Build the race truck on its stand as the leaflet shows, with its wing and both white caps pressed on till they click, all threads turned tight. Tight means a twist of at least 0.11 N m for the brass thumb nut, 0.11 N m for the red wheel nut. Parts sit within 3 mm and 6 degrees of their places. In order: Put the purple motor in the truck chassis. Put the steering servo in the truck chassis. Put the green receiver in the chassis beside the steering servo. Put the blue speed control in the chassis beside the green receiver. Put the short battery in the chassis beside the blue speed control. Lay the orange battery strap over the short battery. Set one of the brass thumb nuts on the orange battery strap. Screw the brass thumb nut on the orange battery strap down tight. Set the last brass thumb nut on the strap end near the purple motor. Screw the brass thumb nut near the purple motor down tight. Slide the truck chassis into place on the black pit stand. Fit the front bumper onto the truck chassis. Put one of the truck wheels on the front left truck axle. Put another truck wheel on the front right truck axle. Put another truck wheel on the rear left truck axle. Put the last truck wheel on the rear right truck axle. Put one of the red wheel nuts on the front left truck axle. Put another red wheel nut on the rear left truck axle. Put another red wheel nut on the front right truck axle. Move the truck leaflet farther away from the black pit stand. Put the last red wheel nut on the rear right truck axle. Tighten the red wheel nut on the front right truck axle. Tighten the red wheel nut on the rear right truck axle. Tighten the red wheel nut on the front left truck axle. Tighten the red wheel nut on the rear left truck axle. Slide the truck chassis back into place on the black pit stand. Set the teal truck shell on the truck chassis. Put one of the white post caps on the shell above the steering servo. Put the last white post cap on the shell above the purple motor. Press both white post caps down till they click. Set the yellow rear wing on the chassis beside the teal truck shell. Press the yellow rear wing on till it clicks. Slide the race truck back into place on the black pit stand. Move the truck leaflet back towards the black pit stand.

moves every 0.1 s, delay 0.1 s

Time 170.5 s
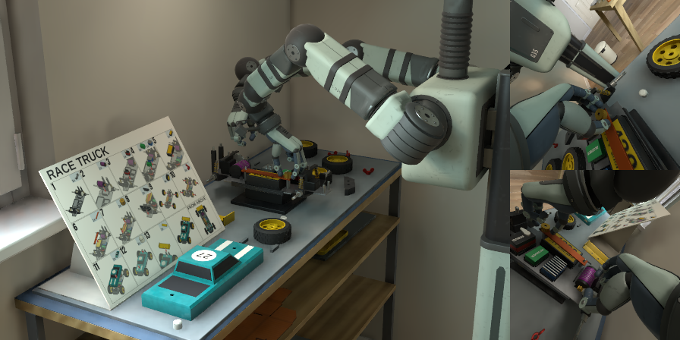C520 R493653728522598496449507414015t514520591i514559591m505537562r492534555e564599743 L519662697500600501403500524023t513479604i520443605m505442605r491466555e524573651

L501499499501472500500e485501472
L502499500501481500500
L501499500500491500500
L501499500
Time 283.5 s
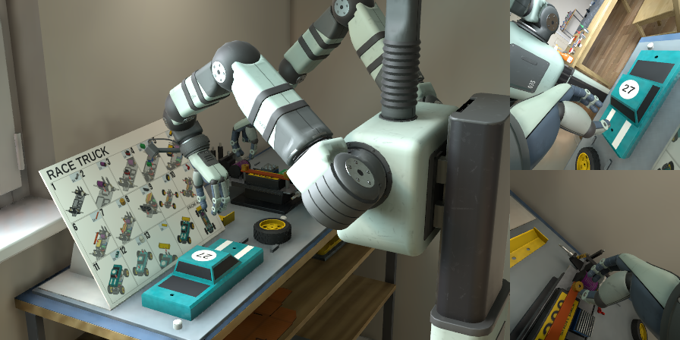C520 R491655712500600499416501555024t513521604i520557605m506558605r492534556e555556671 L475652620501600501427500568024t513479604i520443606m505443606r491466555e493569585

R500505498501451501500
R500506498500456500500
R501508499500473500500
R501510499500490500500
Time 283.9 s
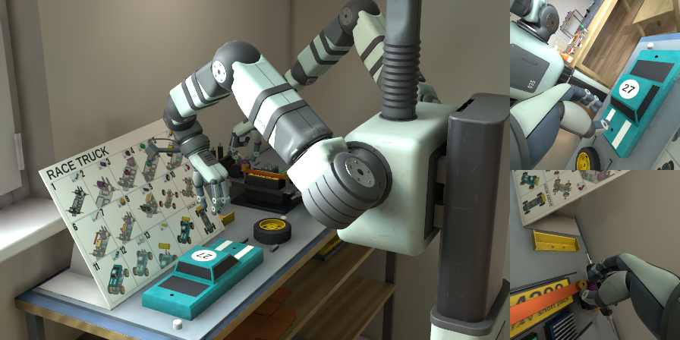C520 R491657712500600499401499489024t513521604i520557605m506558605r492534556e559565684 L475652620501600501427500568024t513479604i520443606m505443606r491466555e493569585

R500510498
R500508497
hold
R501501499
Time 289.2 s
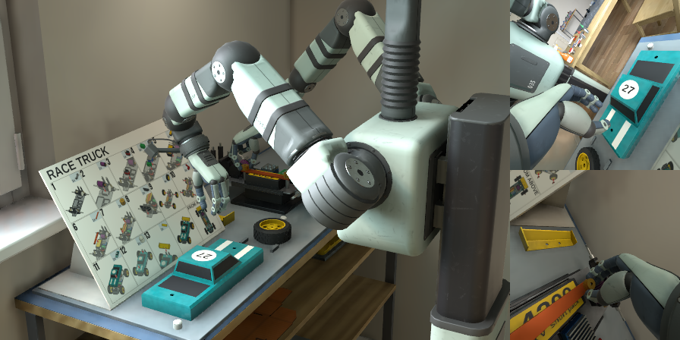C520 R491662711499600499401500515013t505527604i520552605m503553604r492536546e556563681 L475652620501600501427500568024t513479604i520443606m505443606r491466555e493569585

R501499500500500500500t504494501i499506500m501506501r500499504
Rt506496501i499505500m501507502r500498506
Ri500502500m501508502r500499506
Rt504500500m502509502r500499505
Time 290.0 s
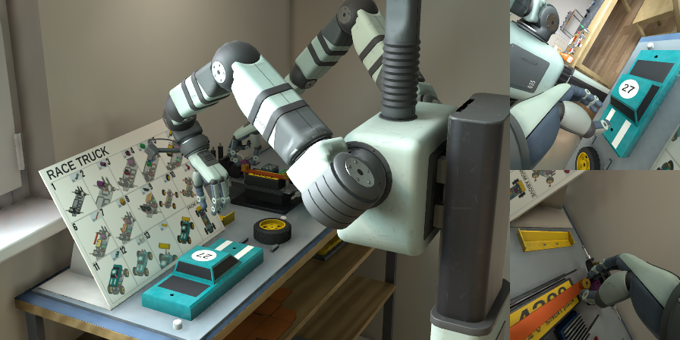C520 R492657711499600499401500515027t512522604i520557605m506565606r492534555e559560680 L475652620501600501427500568024t513479604i520443606m505443606r491466555e493569585

R526487484500496500500m499494499
R530494482500495500500m499494499
R532499481500495500500m500495500
R532500481500495500500
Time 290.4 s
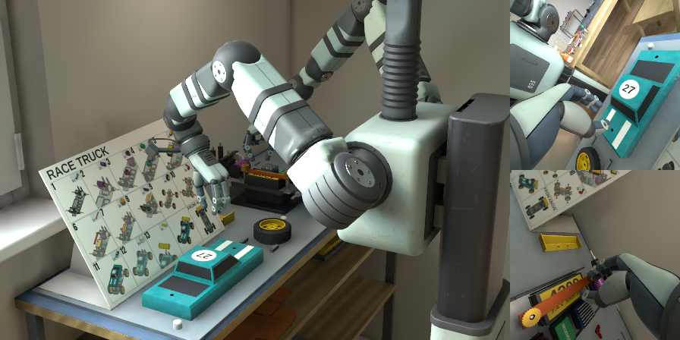C520 R502654706499600499400499510024t512521604i520557605m505559605r492534555e565556678 L475652620501600501427500568024t513479604i520443606m505443606r491466555e493569585

R532499481500495500500
R531499481500495500500
R525504484
R516510490500498499500
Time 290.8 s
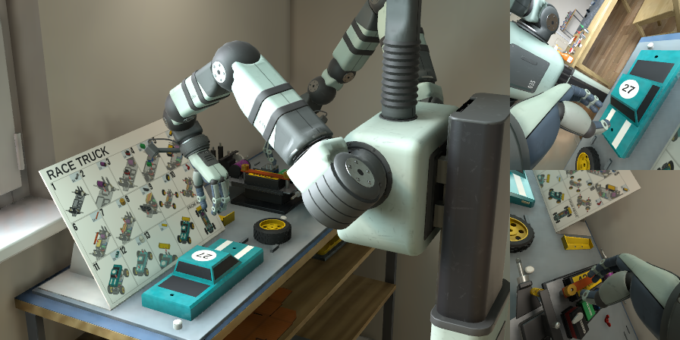C520 R516655698499600500400499503023t512521604i520557605m505557606r492534555e575551675 L475652620501600501427500568024t513479604i520443606m505443606r491466555e493569585

R507510495
hold
hold
R501499498
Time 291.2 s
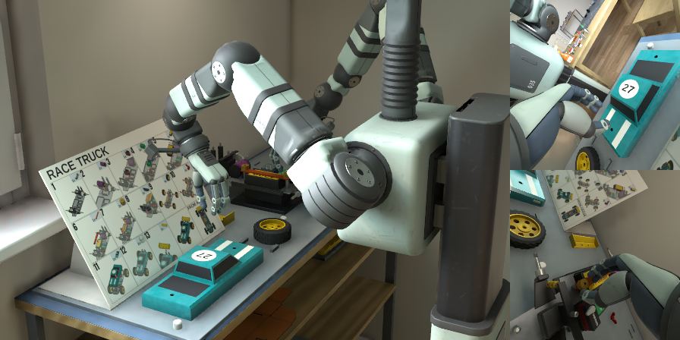C520 R518658697500600500400500502023t512521604i520557605m505557606r492534555e575552677 L475652620501600501427500568024t513479604i520443606m505443606r491466555e493569585

hold
R501502499
R500506500
R500509500
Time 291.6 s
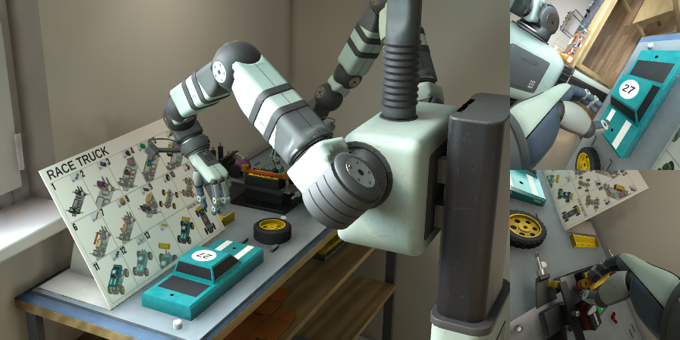C520 R518659697500600499400500502023t512521604i520557605m505557606r492534555e574553677 L475652620501600501427500568024t513479604i520443606m505443606r491466555e493569585

R500509499
R501506498
hold
hold
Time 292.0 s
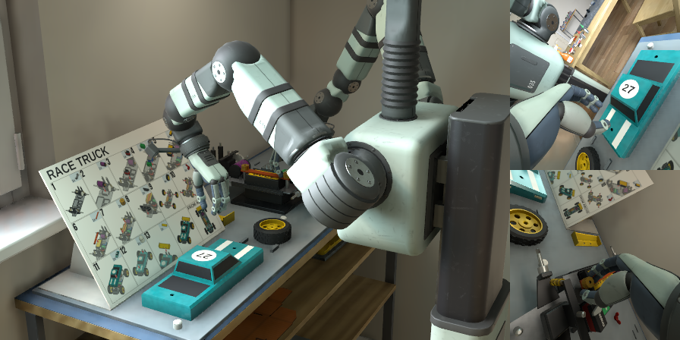C520 R518662697500600500400500502023t512521604i520557605m505557605r492534555e573554679 L475652620501600501427500568024t513479604i520443606m505443606r491466555e493569585

R500500497t500501500i500497500m500497500
R500500496t500504500i500495500m500495500
Ri500495500m500495500
Rt500504500i500495500m500495500
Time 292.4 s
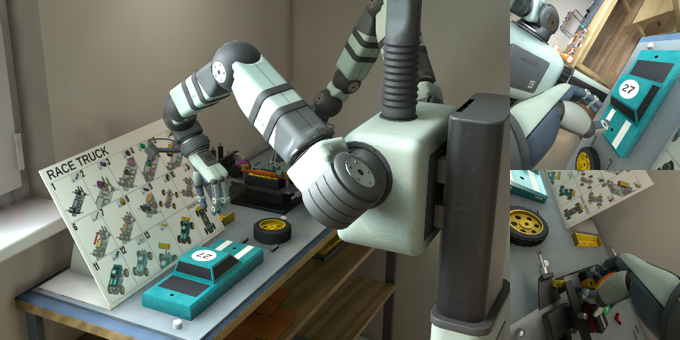C520 R518662697500600500400500502016t512524604i520553605m505553605r492534555e573554679 L475652620501600501427500568024t513479604i520443606m505443606r491466555e493569585

Rt500504500i500494500m500501500
Ri500499500m500501500
Rt501504499i499497499m500496499
Rt502514495i498491496m500490496r500500498
Rt503523490i498486494m499485494
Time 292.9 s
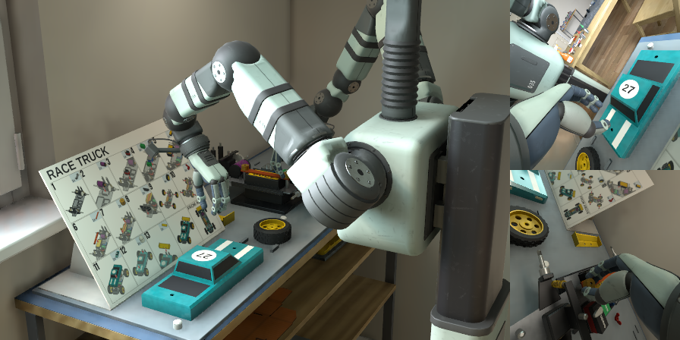C520 R518662696500600500400500502013t513527604i520551606m505553605r492534555e573554679 L475652620501600501427500568024t513479604i520443606m505443606r491466555e493569585

R501500499500501500500t503524489i498485494m499485493r500500497
R501500498500506500500t502524489
R501499497500513500500r500500498
R500499496500517500500r500500498
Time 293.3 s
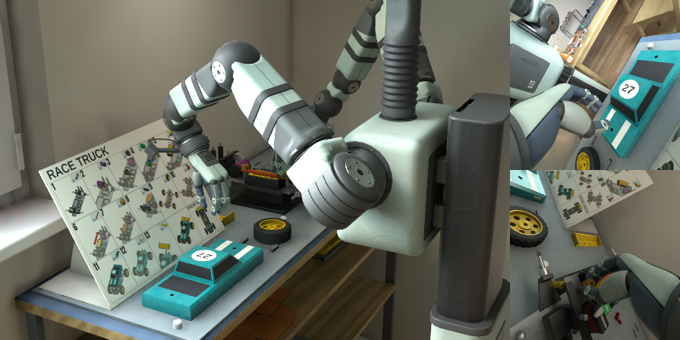C520 R518662696499600500400499505010t513528604i521549605m506552605r492534552e573554679 L475652620501600501427500568024t513479604i520443606m505443606r491466555e493569585

R500500496500517500500m499485493r500500498
R500500496500516500500
R500500496500514500500t506525489i497489496r500501498
R500500496500509500500
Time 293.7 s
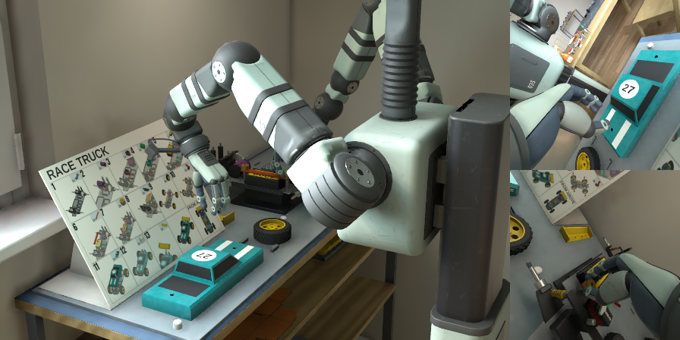C520 R517662696499600500405499531009t509528604i520547605m507552605r492534550e569551673 L475652620501600501427500568024t513479604i520443606m505443606r491466555e493569585

hold
Rt509525489m497484493r500501498
hold
hold
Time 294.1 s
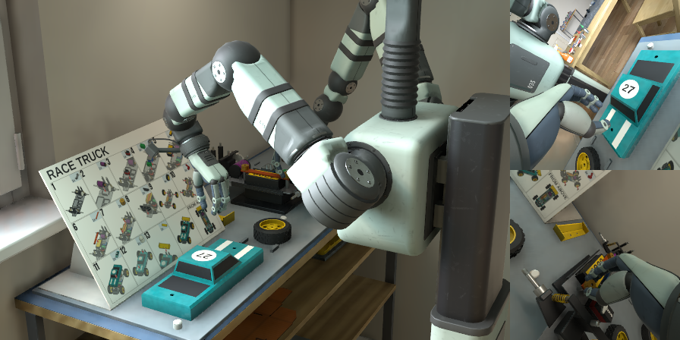C520 R517662696499600500407499536009t509528604i520547605m506553605r492535547e568551673 L475652620501600501427500568024t513479604i520443606m505443606r491466555e493569585

hold
Rt510525488r500501500
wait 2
R500500496499507500500
R499500496499515500500
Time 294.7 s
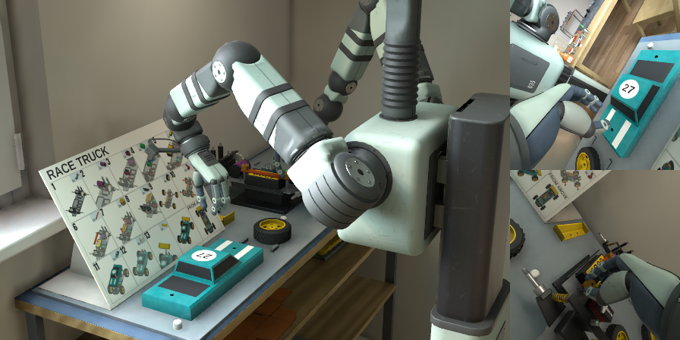C520 R517662696499600500407499536009t509528603i520547605m505552605r492537547e568551672 L475652620501600501427500568024t513479604i520443606m505443606r491466555e493569585

R499500496500520500500t511525489i498489495
R499500497500519500500
R499500497499512500500
Rt514526488i498491496m499484492
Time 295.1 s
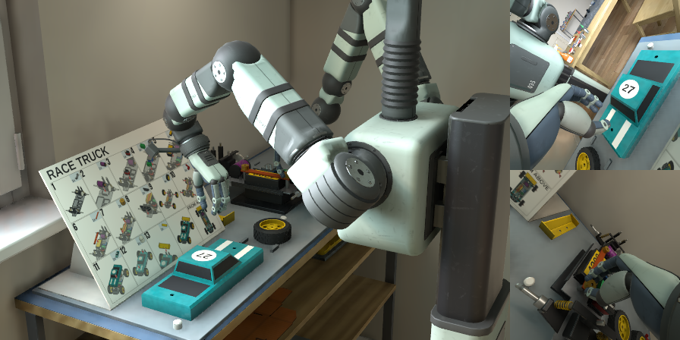C520 R517662696499600500419499558008t507528603i520546604m505552605r492537547e561549665 L475652620501600501427500568024t513479604i520443606m505443606r491466555e493569585

hold
hold
R499499497500508500500
R498499497500515500500t515526488i497491496m501485493
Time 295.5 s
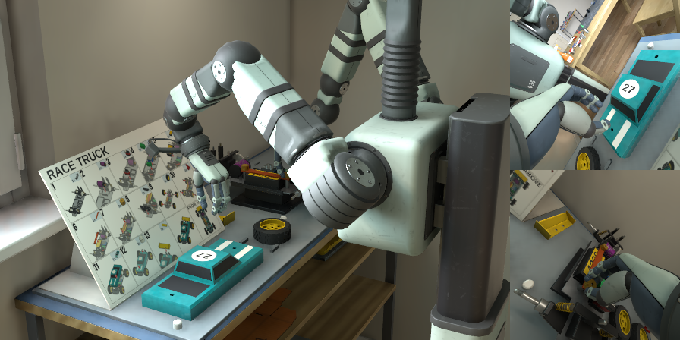C520 R517662696499600499420500560007t508529603i521546604m503552605r492537547e559549663 L475652620501600501427500568024t513479604i520443606m505443606r491466555e493569585

R498499497500512500500
hold
Rt517526488
hold
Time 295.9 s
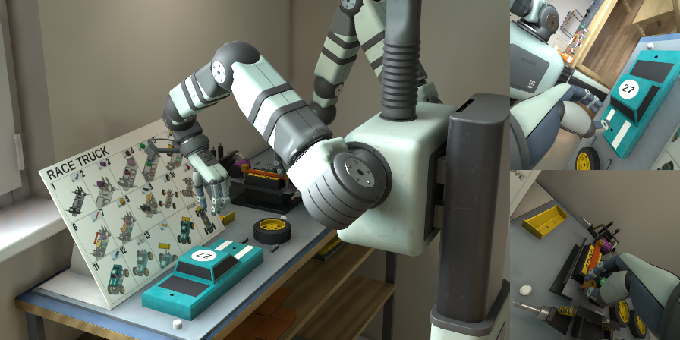C520 R517662696499600500429500570008t507529603i520546604m505552605r492537547e556549659 L475652620501600501427500568024t513479604i520443606m505443606r491466555e493569585

hold
Rt518526487m499483492
hold
Rt497519491i498492496m500484493
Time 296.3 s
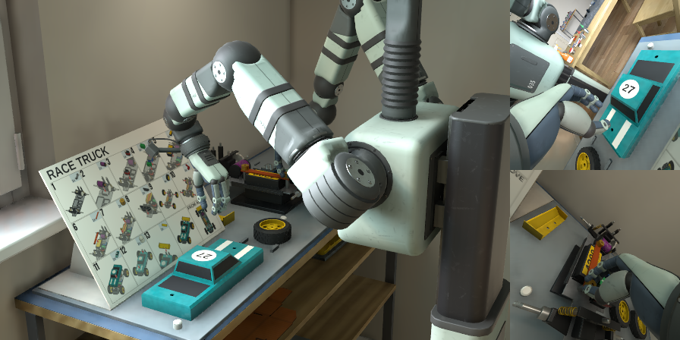C520 R517662696499600500429500570000t523540599i519543603m503548604r492537547e555549659 L475652620501600501427500568024t513479604i520443606m505443606r491466555e493569585

Rt493512495i498490496m501492496
Rm501493497
Rt494512494
Rt495513494i497486495m501491496
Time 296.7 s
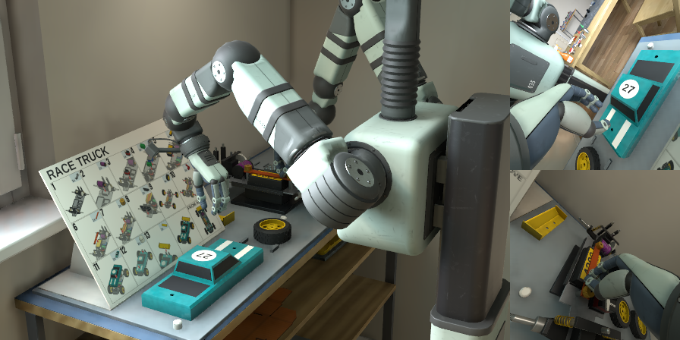C520 R517662696499600500429500570000t521542599i520547605m504543603r492537547e556549659 L475652620501600501427500568024t513479604i520443606m505443606r491466555e493569585

Ri497486494
R501495496t496513493i497485494m499491495
R501494495t496512494m497491496r500500499
Rt495504498i499490497m499495498r500501498
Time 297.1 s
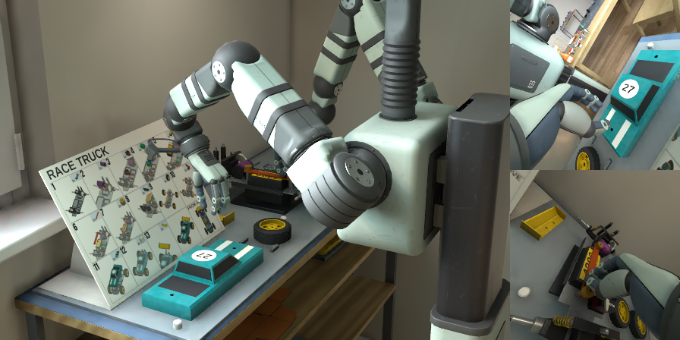C520 R517662696499600500429500570000t519542600i519547606m506542603r492537547e556549659 L475652620501600501427500568024t513479604i520443606m505443606r491466555e493569585

Rt495495501i500494498m503500500
Rt495491502i501497499m503503501r499500500
Rr500499502
R500499499i500498500r500499503
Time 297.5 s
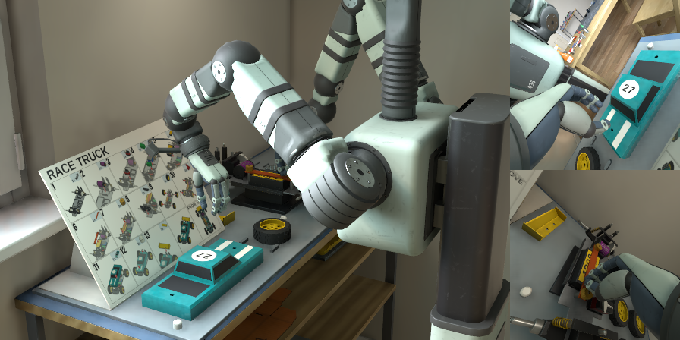C520 R517660695499600499429500570000t516537601i520546606m505543604r491537546e557548658 L475652620501600501427500568024t513479604i520443606m505443606r491466555e493569585

R500494498t497493502i500501500m500503500r500499504
R500489496t497488503i500507501m500509501r500499504
R502491496500494500500t498486503i500512500m500513501r500499505
R504495499500488500500t499489502i500511500m500511501r500499505
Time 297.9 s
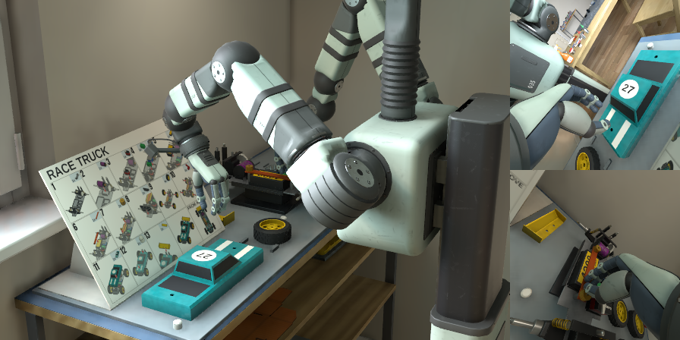C520 R517658695499600499428500570008t513529603i520550606m505550605r491535551e559547657 L475652620501600501427500568024t513479604i520443606m505443606r491466555e493569585

R506499502500484500500m500506500r500499504
R507499502500484500500t500498500
R505499501500489500500
hold
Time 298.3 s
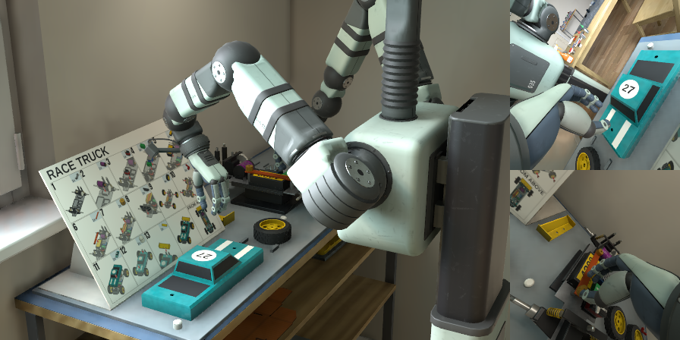C520 R519658696500600499415500553024t512521604i520558606m505558605r491534555e568547665 L475652620501600501427500568024t513479604i520443606m505443606r491466555e493569585

hold
hold
hold
hold
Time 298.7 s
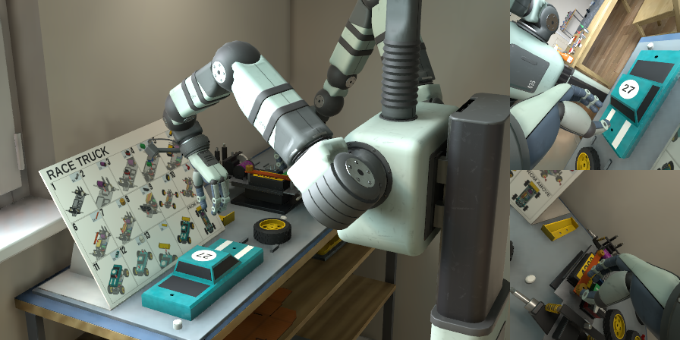C520 R519657695500600499414500552024t512521604i520558606m505558605r491534555e568547665 L475652620501600501427500568024t513479604i520443606m505443606r491466555e493569585

hold
hold
R503502497
R505506496
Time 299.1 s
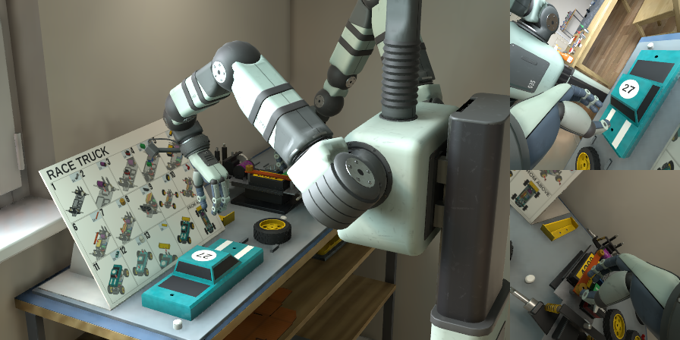C520 R519657696500600499414500552024t512521604i520558606m505558605r491534555e568547665 L475652620501600501427500568024t513479604i520443606m505443606r491466555e493569585

R505509496
R502509498
R501506499
hold
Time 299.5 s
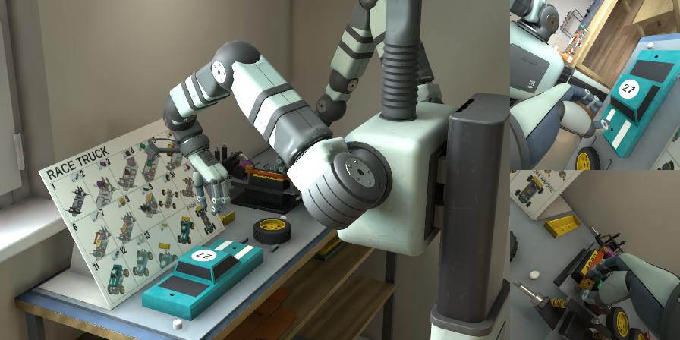C520 R520661695500600499414500552024t512521604i520558606m505558605r491534555e567549668 L475652620501600501427500568024t513479604i520443606m505443606r491466555e493569585

hold
hold
hold
Rt500502500i500496499m500498500
Rt500505500i500493499m500495500
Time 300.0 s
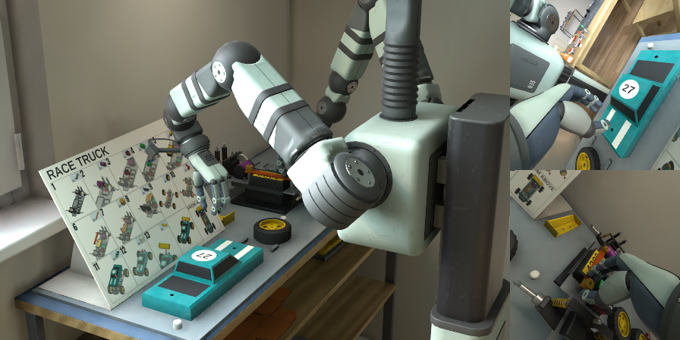C520 R521661695500600499414500552023t512521604i520557606m505557605r491534555e567549668 L475652620501600501427500568024t513479604i520443606m505443606r491466555e493569585

Ri500494500
Rt500504500i500496500m500495500
Rt500504500i500501500m500495500
Rt500499500i500501500m500495500
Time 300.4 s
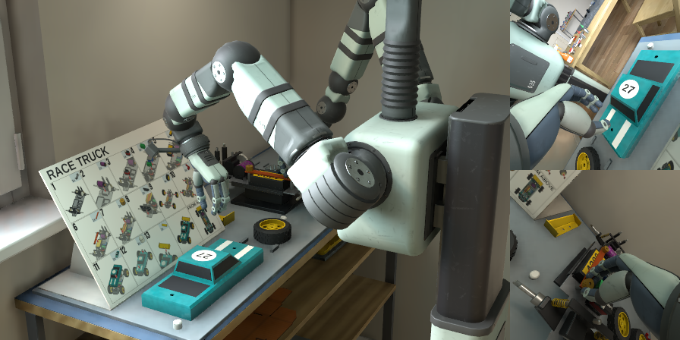C520 R520661695500600499414500552014t512526605i520553606m505552606r491534555e567549668 L475652620501600501427500568024t513479604i520443606m505443606r491466555e493569585

Rt500503499i499496499m500499499
Rt501510497i499493498m500496497r500500498
hold
Rt501511497r500500498
R500499498i499494498m499495498r500500498
R497499500r500500498
R494499502t502511496r500500498
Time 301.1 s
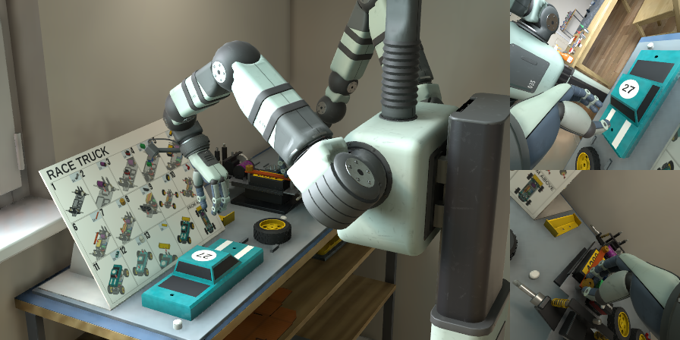C520 R520661695500600499414500552012t512527604i520551605m505551605r491534552e566549668 L475652620501600501427500568024t513479604i520443606m505443606r491466555e493569585

R492499503t503513495r500500498
R491499503t503516495i499494499r500500498
Rt503518494i499494498m500496498r500500498
R496499501r500501498
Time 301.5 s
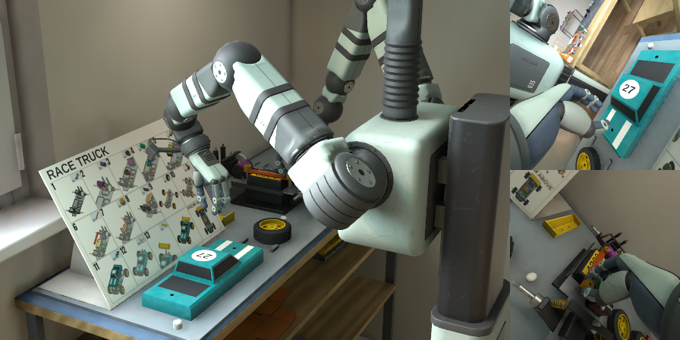C520 R518662696500600499414500552011t512526604i520550605m505549604r491534550e565550668 L475652620501600501427500568024t513479604i520443606m505443606r491466555e493569585

Rr500501498
Rt503517494
Rr500501499
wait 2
R497499500
hold
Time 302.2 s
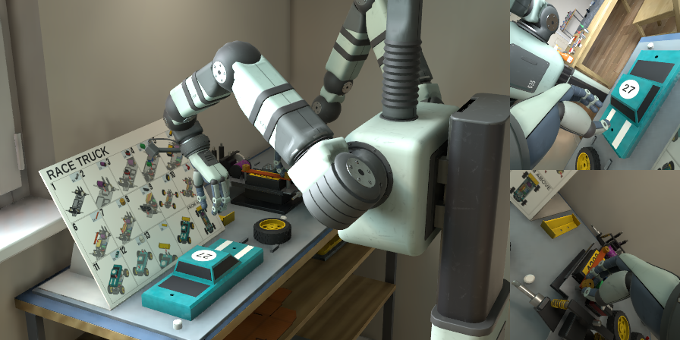C520 R518662696500600499414500552011t512526604i520550605m505549604r491536547e564550668 L475652620501600501427500568024t513479604i520443606m505443606r491466555e493569585

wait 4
R498499500
hold
hold
R499499499t502509498i499497499m500498499
R501499498t500499500i500499500m500499500
Ri500501500m500501500
R501497498
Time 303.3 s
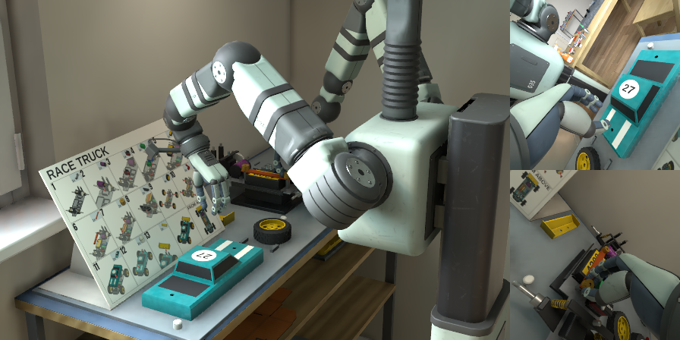C520 R518662697500600499414500552013t512525604i520551605m505550604r491536547e564550668 L475652620501600501427500568024t513479604i520443606m505443606r491466555e493569585

R501489498t500499500i500501500m500501500
R501480498i500501500m500501500
R501475498t500496500i500504500m500504500
R501477499t501497500i500505500m500506500r500499504
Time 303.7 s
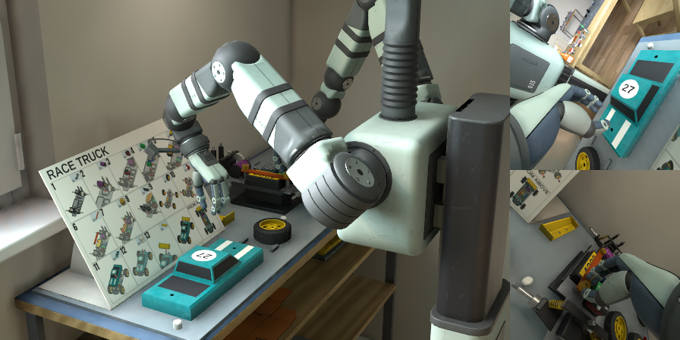C520 R518656696500600499414500552016t511524604i520552605m505552604r491536547e568546664 L475652620501600501427500568024t513479604i520443606m505443606r491466555e493569585

R500485499r500498505
Rr500498505
Ri500501500r500499504
Rr500500503
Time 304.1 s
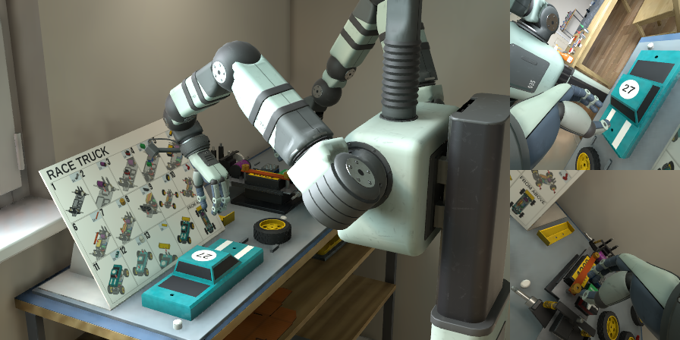C520 R518651696500600499414500552023t512521604i520557605m505557604r491534552e570545661 L475652620501600501427500568024t513479604i520443606m505443606r491466555e493569585

R501499499i500501500m500501501
Rt500497501i500505501m500497499
Rt500487502i498515502m499487489
Rt500477501i495525501m499480474
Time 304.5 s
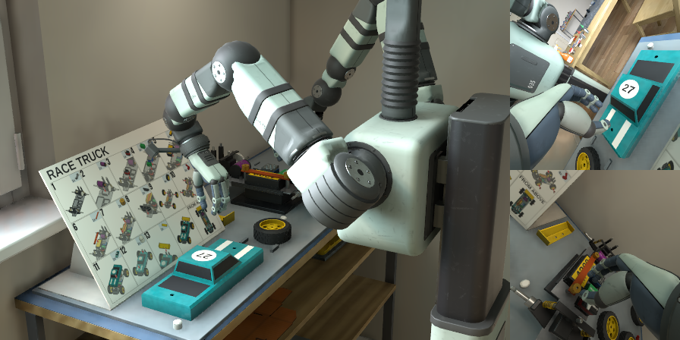C520 R518651696500600499414500552027t512519605i520561606m505555604r491534555e571545661 L475652620501600501427500568024t513479604i520443606m505443606r491466555e493569585

Rt500474498i494525498m500483467
Rt501481497i495516496m501494474
Rm501499487
Rm501499495
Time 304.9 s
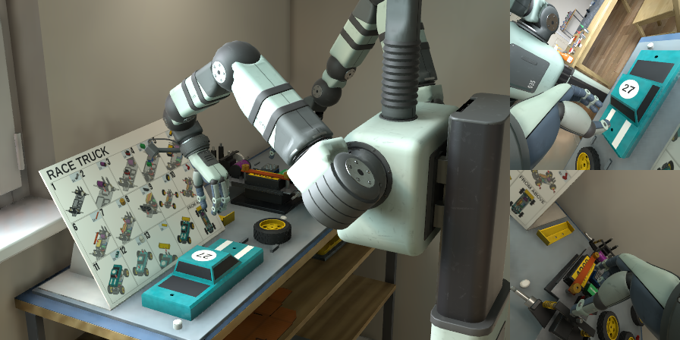C520 R518652696500600499414500552055t512494604i514586605m505536570r491534555e571545661 L475652620501600501427500568024t513479604i520443606m505443606r491466555e493569585

Rm500500495
hold
R499498502t500507501i500497501m500501498
R496494512500500501500t500510501i500493501
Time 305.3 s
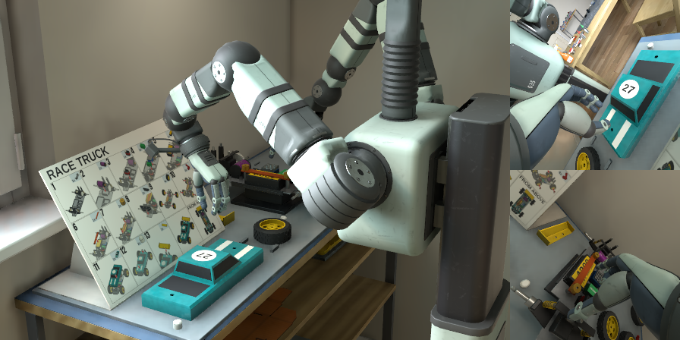C520 R518652696500600499414500552059t513490603i513587605m505537562r491534555e571545661 L475652620501600501427500568024t513479604i520443606m505443606r491466555e493569585

R495490524499500501500t500512501i500491501
R500487536497499502500t500511500i500490499
R508486542496499502500t499511500i499491499
R521489542496499503500t499505500i499491500e516508520
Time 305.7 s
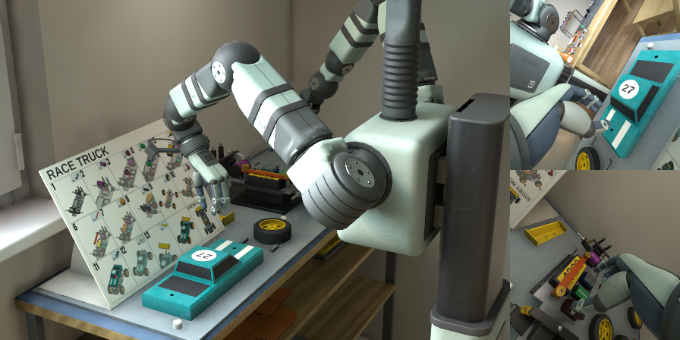C520 R516647708498600497414500551039t513504605i513574605m505537563r491534555e576547668 L475652620501600501427500568024t513479604i520443606m505443606r491466555e493569585

R531492537496499503500t500505500i500496500e508507515
R538495532496499503500t500501500e502508513
R541497529496499503500t501506500i501495500m500500499e500510516
R544501527495499503500t500501500i500498500m500499500e500513520
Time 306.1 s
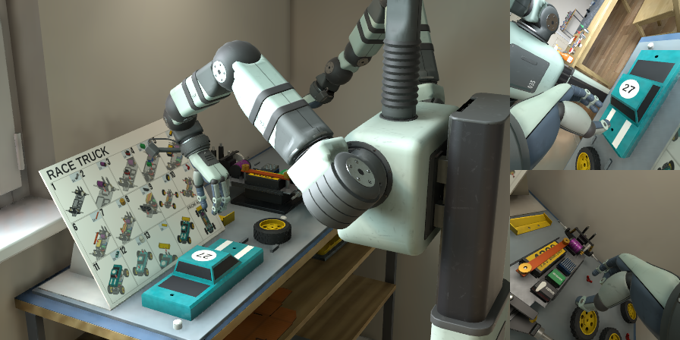C520 R529645724494599490413499550030t513510605i513568605m505537562r491534555e578550674 L475652620501600501427500568024t513479604i520443606m505443606r491466555e493569585

R545504525495500503500t500501500i500498500e502516524
R545507522496500503500i500501500e511518525
R546509519496499503500e515521526
R547514514496499502500m500501500e519523526
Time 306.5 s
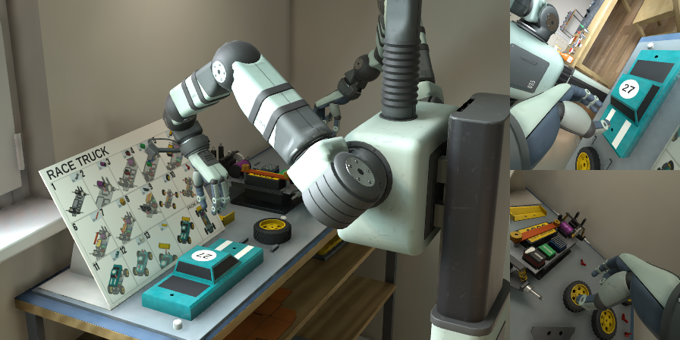C520 R547647735490598484413499549027t513512605i513566605m505536563r491534555e582557684 L475652620501600501427500568024t513479604i520443606m505443606r491466555e493569585

R546519510497499502500e524524523
R543524506498500502500e524525521
R542528502e518527521
R541531499499500500500e517528520
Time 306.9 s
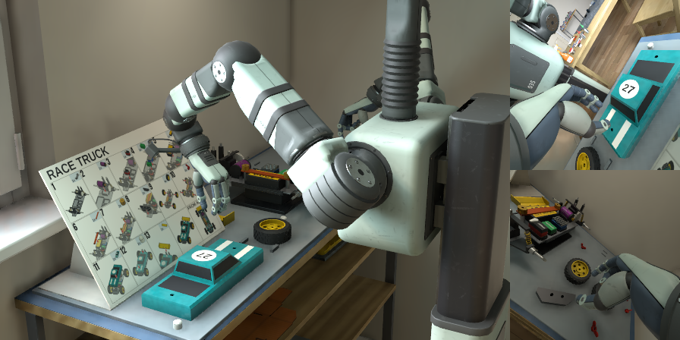C520 R566655739487597479413499549028t513512605i513566605m505537562r491534555e591567693 L475652620501600501427500568024t513479604i520443606m505443606r491466555e493569585

R538530497499500500500
R530525497
R523519497
R512510497
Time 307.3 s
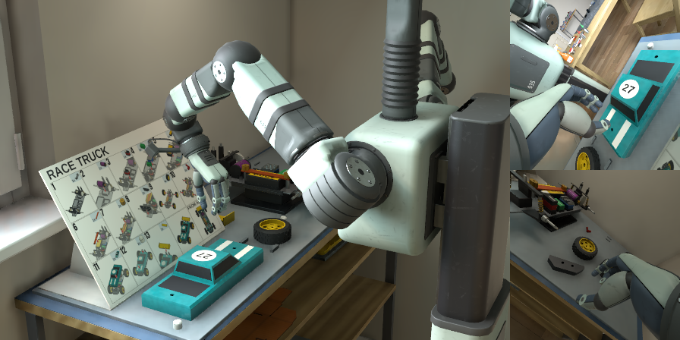C520 R580667739487597478413499549028t513512605i513566605m505537563r491534555e598576698 L475652620501600501427500568024t513479604i520443606m505443606r491466555e492569585

R504502498500500500500
hold
hold
R500499499
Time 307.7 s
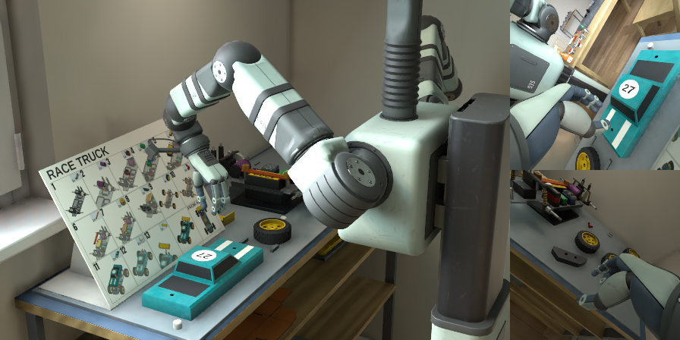C520 R582669739487597478413499549028t513512605i513566605m505537563r491534555e599577698 L475652620501600501427500568024t513479604i520443606m505443606r491466555e492569585

R499499499
R489499500500494500500
R475498502500486500500
R468499503500481500500
R470499503500480500500
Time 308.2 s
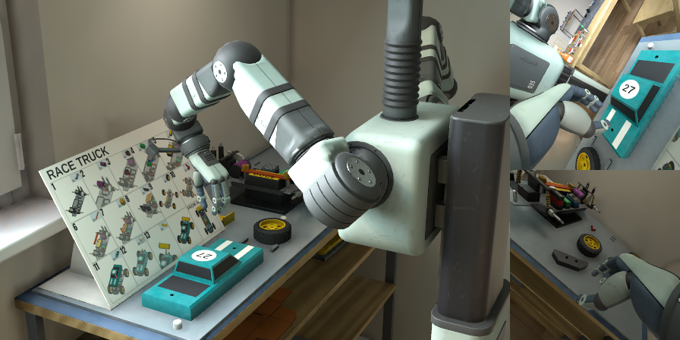C520 R576669739490597477407499537028t513512605i513566605m505537563r491534555e596579700 L475652620501600501427500568024t513479604i520443606m505443606r491466555e492569585

R471499503500481500500
R467498503500481501500
R474498502500487501500
R487498500500494500500
